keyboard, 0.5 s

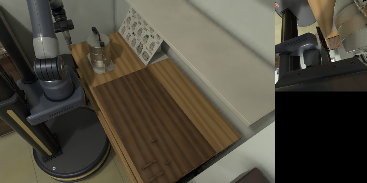R -362 747 903, 34 63 -69, 90 0 44, 6. Base. Camera 907, 5 80 59, 100 -7 0

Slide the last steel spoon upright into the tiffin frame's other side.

> d79 f8 w74 k2 l1 x6
